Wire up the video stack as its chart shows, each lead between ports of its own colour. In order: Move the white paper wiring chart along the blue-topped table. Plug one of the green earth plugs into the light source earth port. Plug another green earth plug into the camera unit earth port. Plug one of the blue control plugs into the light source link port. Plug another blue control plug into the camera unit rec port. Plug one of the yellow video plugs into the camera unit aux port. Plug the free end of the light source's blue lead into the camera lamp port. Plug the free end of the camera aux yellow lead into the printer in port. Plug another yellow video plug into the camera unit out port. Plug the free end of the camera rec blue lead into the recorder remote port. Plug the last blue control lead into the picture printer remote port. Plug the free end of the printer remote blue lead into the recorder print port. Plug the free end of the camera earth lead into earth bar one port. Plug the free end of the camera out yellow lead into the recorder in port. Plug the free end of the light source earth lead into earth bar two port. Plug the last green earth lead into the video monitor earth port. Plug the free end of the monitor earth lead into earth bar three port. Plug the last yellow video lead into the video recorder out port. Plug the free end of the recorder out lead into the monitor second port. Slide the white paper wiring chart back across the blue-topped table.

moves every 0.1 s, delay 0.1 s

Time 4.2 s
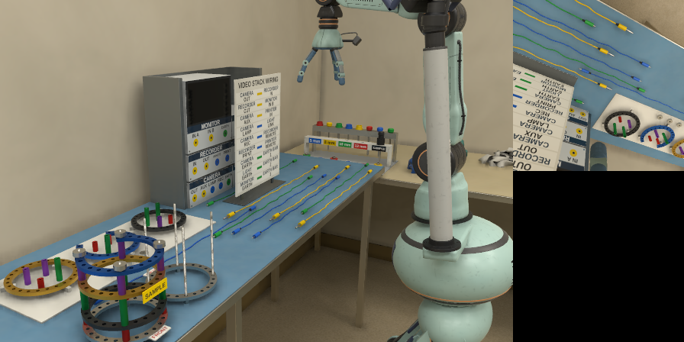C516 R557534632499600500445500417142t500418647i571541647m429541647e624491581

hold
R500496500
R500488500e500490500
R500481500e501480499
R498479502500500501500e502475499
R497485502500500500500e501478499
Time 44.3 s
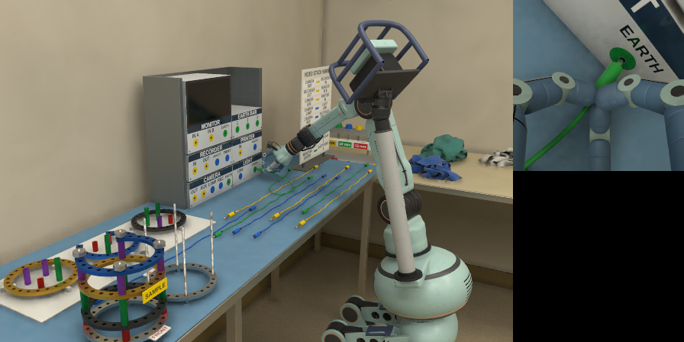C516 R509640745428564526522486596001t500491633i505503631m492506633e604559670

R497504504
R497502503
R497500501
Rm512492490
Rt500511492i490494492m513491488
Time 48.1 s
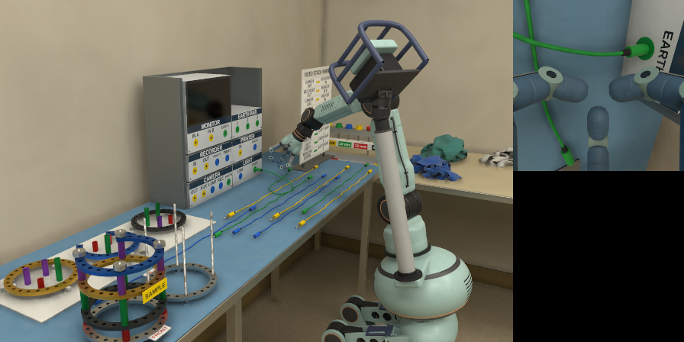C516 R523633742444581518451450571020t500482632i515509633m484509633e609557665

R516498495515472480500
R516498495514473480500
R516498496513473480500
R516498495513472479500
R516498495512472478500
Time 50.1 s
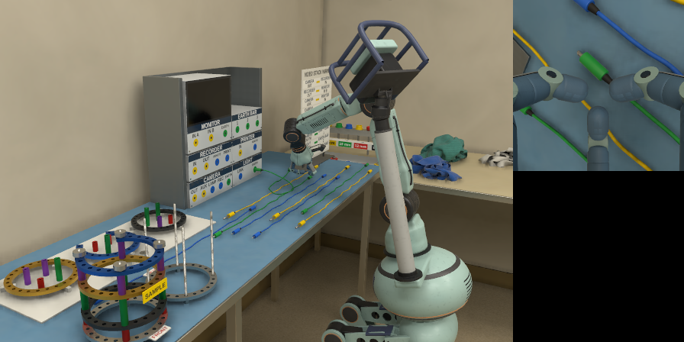C516 R555641737529581551461559429020t500482632i515509633m484509633e607557665

R500501501
R503505506
R507511510500501500500
R507514510
R504514508500501500500
R503513504
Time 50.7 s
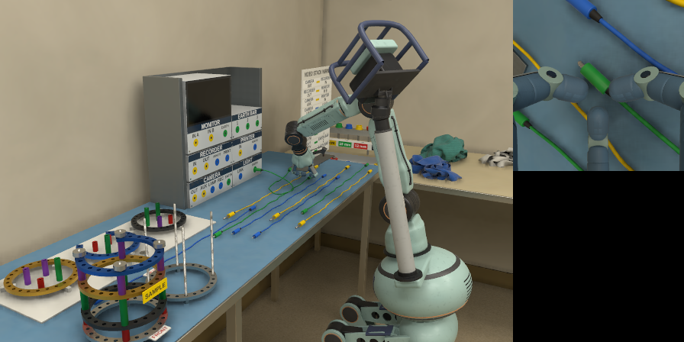C516 R557645740530581551460559430020t500482632i515509633m484509633e605558666

R501510501
R500506500
Rm500502500
hold
Rm500504501
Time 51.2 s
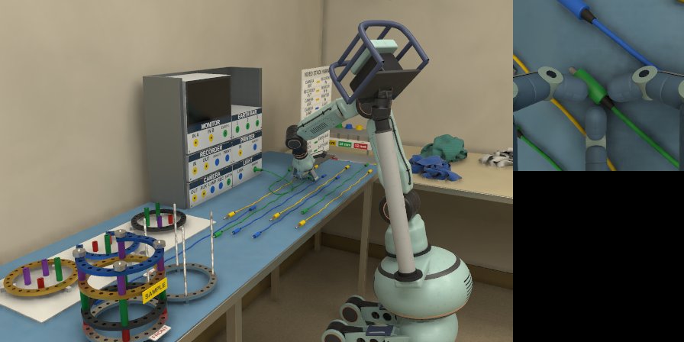C516 R558648741529581550459558430019t500482632i516507632m485506631e604559667

Rt500505500i496499500m504501501
hold
Rt500505500i495499500m504500501
Rt500499500i495499500m505500500
Ri496498500m505499500
Ri500501500m503501500
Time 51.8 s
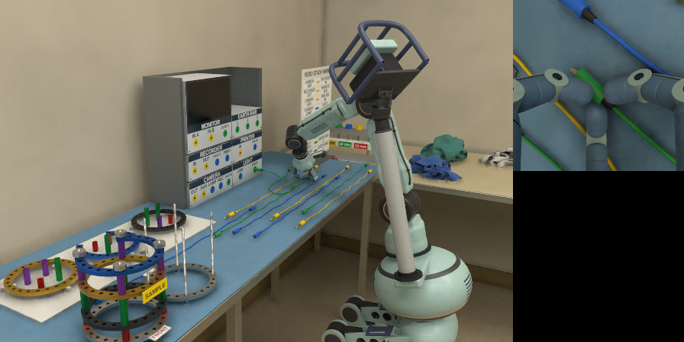C516 R558648741529581551459559430012t500486632i512506633m487505632e604559667

Rt500502499i497500498m504501498
Rt500504498i496499497m505500497
hold
R501502501
R501501501t500501500i496499498
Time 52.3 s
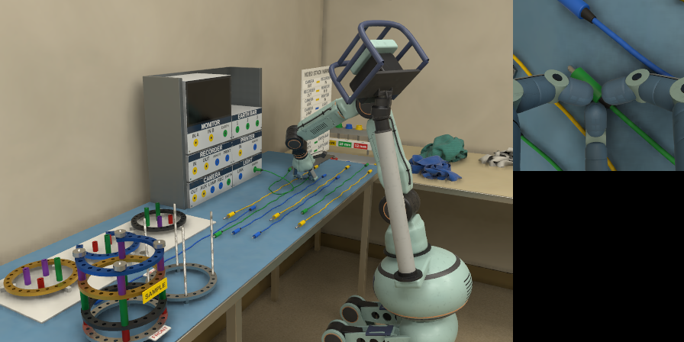C516 R558649741529581551459559430009t500487631i511505632m488504632e604559668

R501500501
R501499501
R500498500t500501500i496498498m504499498
R500497500t500502500i496498497
R500494500t500503500i494497497m505497497
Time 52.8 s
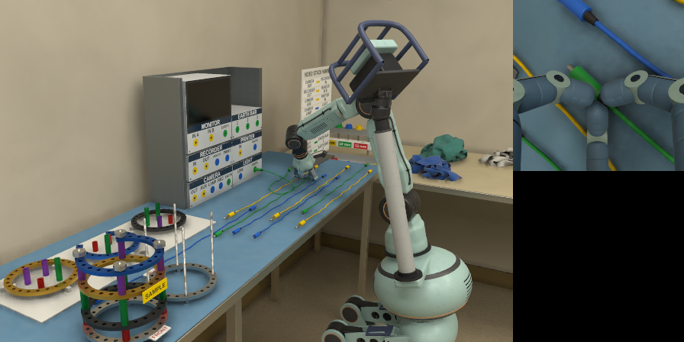C516 R558648742530581550460559430007t500488630i509505632m490505631e604559667

R500489500t500503499i494497496m506497496
R500482500t500503499i493497495m507496495
R500478500t500504498i493497495m508497495
R500485500
Ri492497495m508497495
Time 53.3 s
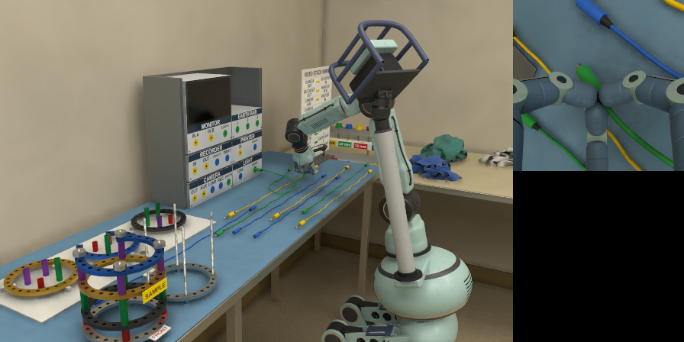C516 R558640742530581551460559430003t500491630i509504631m490503631e606558666

hold
hold
Rt500502500m509497495
hold
hold
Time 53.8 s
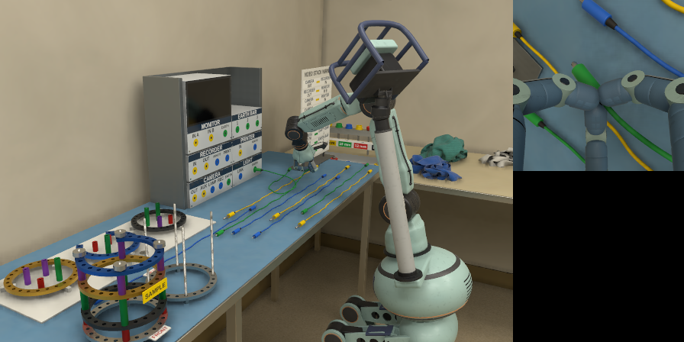C516 R558639742530581550460559430003t500492629i509503632m490503632e607557666

hold
R497485499500498500500t500504498i490496493m511496493
R491472496500494500500t500506496i486494489m514494489
R476476486501483499500t500507496i485493489m515494489
R460488476502471498500
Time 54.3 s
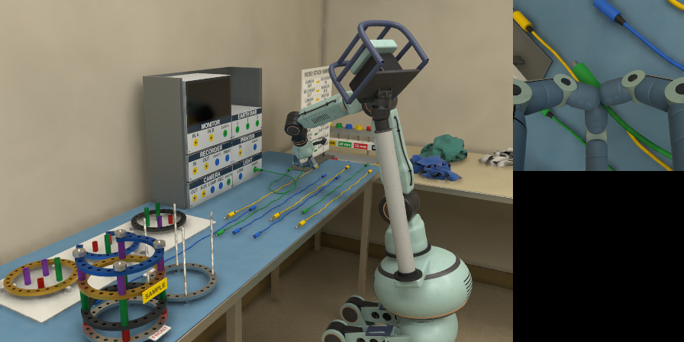C516 R556633741528581552463559428002t500493630i509504632m491503632e609557664

R450500469502464497500i485493488m515493488
R446509467502462497500t500507496m516493488
R445513466503462498500
R445513466504463499500
R447512464506463500500
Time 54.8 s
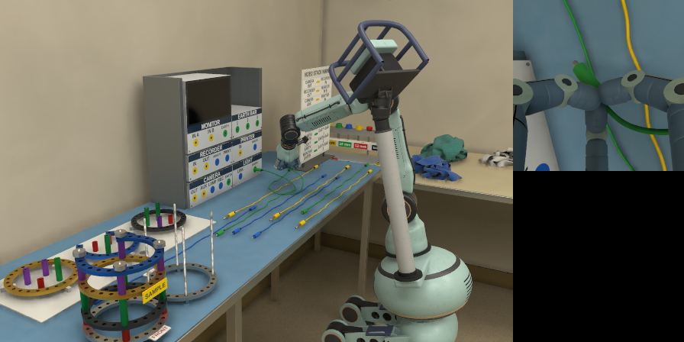C516 R529633725495577563515563424001t500493630i509503633m491503633e611556663

R450510462506464501500
R455506458506464503500
R459504457506465505500
R461506465505469506500
R461510476503475506500
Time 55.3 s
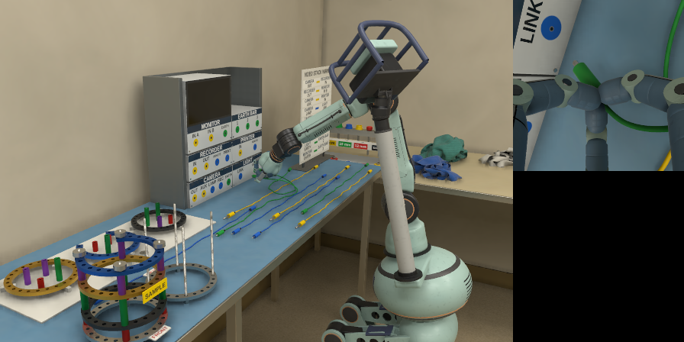C516 R501636703452568555555572458001t500493630i509503633m491503633e610557664

R468513491501484504500
R478513503
R488509504500498501500
hold
R501500501
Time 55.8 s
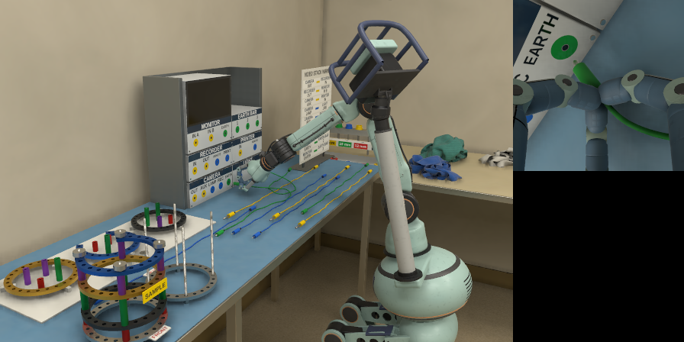C516 R486642698436564543559577475001t500493630i509503633m491503633e601559665

hold
hold
hold
hold
hold
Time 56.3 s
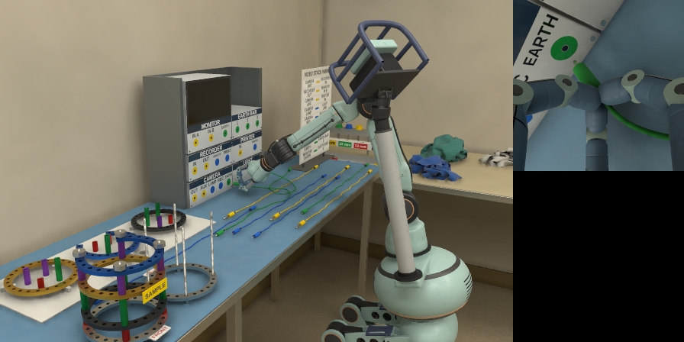C516 R486642698435563543559577475001t500494630i509503633m491503633e601559665

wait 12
Ri484492487m516493487
hold
hold
hold
hold
hold
hold
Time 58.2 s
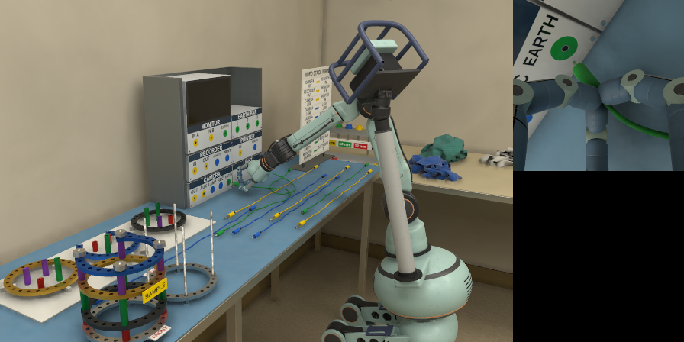C516 R486642698435563543559577475001t500494630i509503633m491503633e601559665

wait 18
R498499502500501500500
R496497503
R495497504500501500500
R496497504500502500500
R496499503
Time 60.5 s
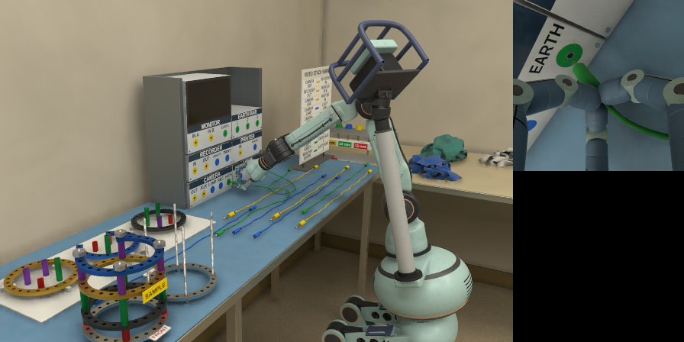C516 R484641699436563544558577474001t500494630i509503633m491503633e600559665

R496501501
R495503501
R494504501
R496502501
R497499501
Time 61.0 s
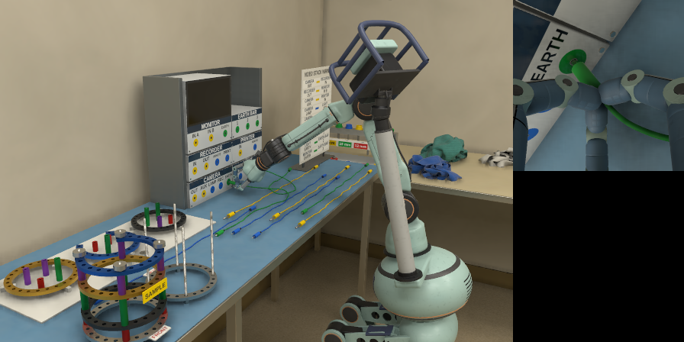C516 R482642700437563545558577473001t500494630i509503633m491503633e597560665

hold
hold
R499500501
hold
hold
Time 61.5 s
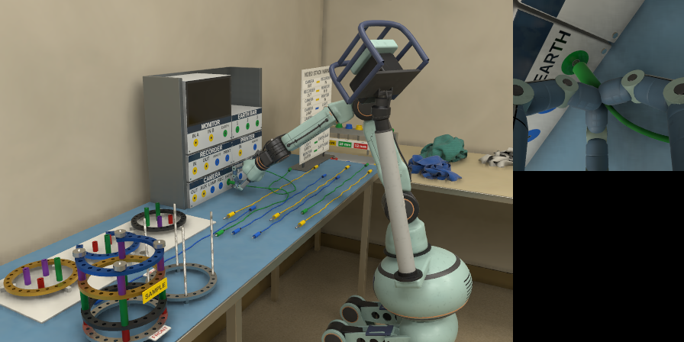C516 R482641700437563545558577473001t500494630i509504633m491503633e597560665

R497500503500498500500
R495500505500496500500
R493500506
R491501506
R490501505
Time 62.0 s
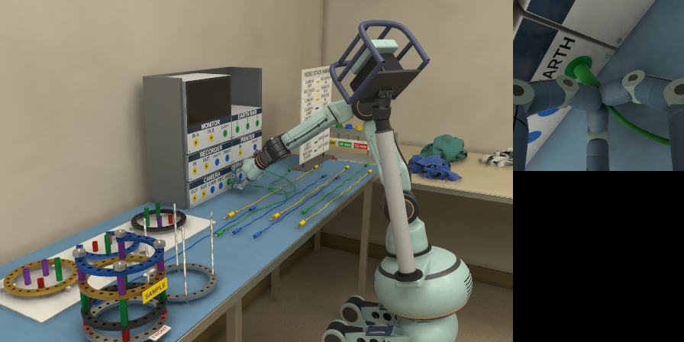C516 R480641702435563542559577475001t500494630i509504633m491504633e597561665

R490500506
R490501506
hold
R495502503
R499502501
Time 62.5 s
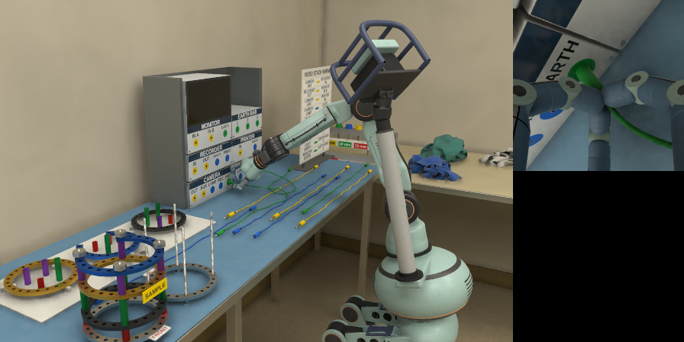C516 R480641702435564542559577475001t500496629i509506632m491506633e596561666

R502502499
R503501498
R503501499
hold
hold
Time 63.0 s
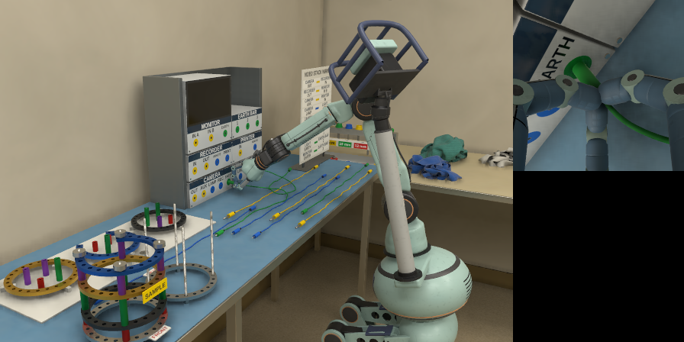C516 R481641702435563542559577475001t500494630i509503633m491503633e597560666

hold
hold
hold
hold
hold
hold
hold
Rt500506496i486494489m514494489
Rt500505497i487495491m512495491
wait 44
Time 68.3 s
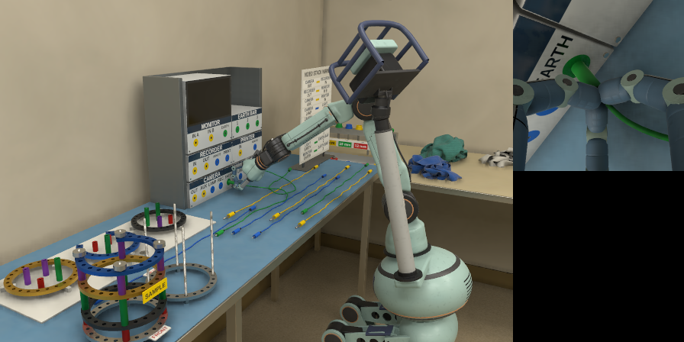C516 R481641701435563542559577475001t500494631i509503634m491503633e597560665

hold
hold
hold
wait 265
R500499499t500504498i489495492m511495492
R501496498t500498499i496499495m504499495
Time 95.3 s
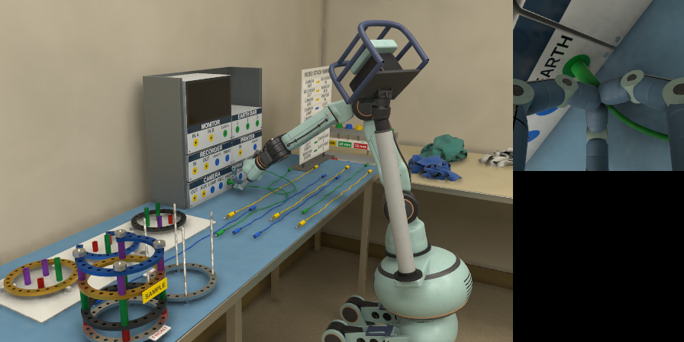C516 R481641701435563542559577475001t500493631i509503634m491503633e597560665

R505488495499500500500t500491501i504504498m496504498
R509481489496502502500t500489502i507506499m493506499
R509482478487509505500i507505500
R506489468478516507500
R503495464473519508500
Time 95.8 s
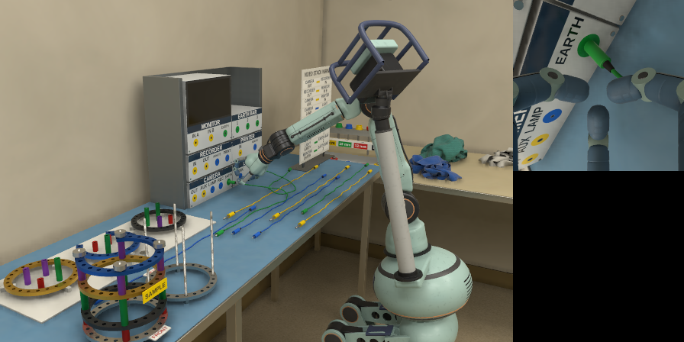C516 R484635694436566539552575460018t500483633i515508632m485508632e603558664

R503497462470521509500
R502498463470521507500
R502498463471521505500
R502498463470522504500i499500500
R502498462469522503500
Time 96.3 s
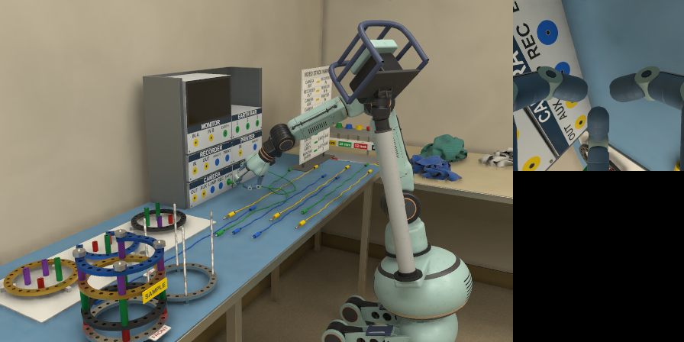C516 R486633673439575525516542411021t500482633i516509632m484509632e606557663

R502498464471522502500
R502499464471522500500
R502498463470522498500
R502498462470523496500
R502499462471523495500
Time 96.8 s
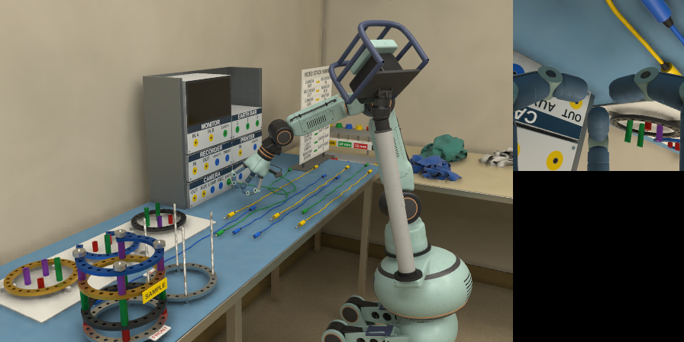C516 R488632651445584504473487405020t500482633i515509632m484509632e605558663

R502499463472523493500
R502498464471523491500
R502499463472523490500
R501499463472523489500
R501498464473522487500
